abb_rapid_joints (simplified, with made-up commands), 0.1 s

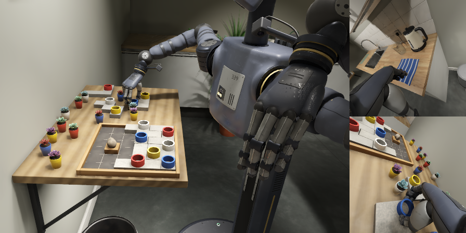R joints 71 115 -96 110 124 -42 -60, 312 -508 898, 0 0 -100, 83 56 0, 36, tips 16 22 124, 24 72 125, 6 73 125, -10 41 64, -21 40 57. L joints 121 95 -67 133 91 -113 57, 317 412 1190, 0 0 -100, -90 -44 0, 96, tips 15 12 123, 21 -106 124, 4 -106 125, -13 -107 122, -28 -104 102. Torso joints 681. Camera 591 691 1410, -35 -83 -43, -93 36 6
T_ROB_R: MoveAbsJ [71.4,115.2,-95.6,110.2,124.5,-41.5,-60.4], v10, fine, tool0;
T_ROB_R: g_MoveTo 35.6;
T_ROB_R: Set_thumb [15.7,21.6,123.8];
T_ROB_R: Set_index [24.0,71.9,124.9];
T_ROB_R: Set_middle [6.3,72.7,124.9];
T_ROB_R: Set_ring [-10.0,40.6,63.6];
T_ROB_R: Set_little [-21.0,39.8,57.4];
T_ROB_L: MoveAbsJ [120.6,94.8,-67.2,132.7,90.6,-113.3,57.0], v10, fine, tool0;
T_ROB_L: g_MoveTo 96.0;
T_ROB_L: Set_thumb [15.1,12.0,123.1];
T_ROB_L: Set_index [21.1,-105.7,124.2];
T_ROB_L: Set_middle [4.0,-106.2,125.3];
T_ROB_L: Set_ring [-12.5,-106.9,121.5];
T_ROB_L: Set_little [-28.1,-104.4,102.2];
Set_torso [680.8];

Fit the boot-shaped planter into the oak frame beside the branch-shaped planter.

T_ROB_R: MoveAbsJ [71.0,116.8,-91.4,111.6,124.0,-44.5,-57.7], v200, fine, tool0;
T_ROB_R: g_MoveTo 20.5;
T_ROB_R: Set_thumb [18.5,58.6,110.0];
T_ROB_R: Set_index [21.1,51.9,119.1];
T_ROB_R: Set_middle [5.4,51.9,117.0];
T_ROB_R: Set_ring [-10.0,40.6,61.4];
T_ROB_R: Set_little [-20.5,40.0,56.2];
T_ROB_L: MoveAbsJ [120.6,95.1,-67.2,132.7,90.6,-113.2,56.7], v20, fine, tool0;
